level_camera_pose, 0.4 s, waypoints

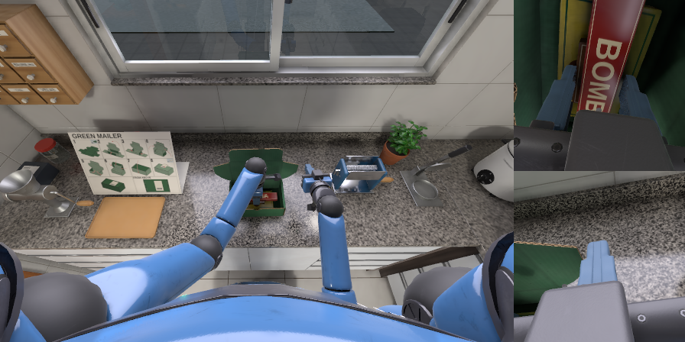R 204 647 457, -8 37 92, 100 2 8, 0. L -3 798 409, 0 100 0, -4 0 100, 48. Base. Head -1 56. Camera 850, 0 82 57, 100 0 0
R551662364492537592600502508000 L499699352500600500496500600048 B500500500 E500500

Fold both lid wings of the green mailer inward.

L496683349494599514507486599008
